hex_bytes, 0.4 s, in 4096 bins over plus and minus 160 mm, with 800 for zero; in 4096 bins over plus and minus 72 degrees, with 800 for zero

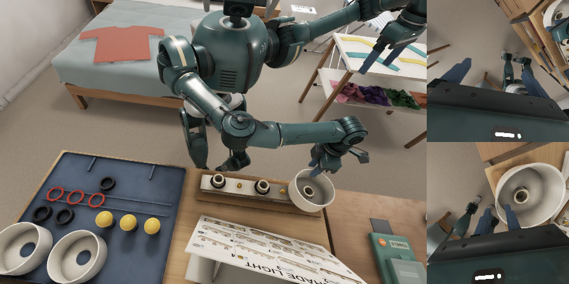R 390 602 335, -1 100 -2, -20 -2 -98, 30. L 532 335 562, 0 100 0, -89 0 -46, 110. Base. Camera 736, 5 81 58, 100 -7 0

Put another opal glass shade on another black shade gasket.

4A194B6A380A80381CB9A800800800800800800000800800800
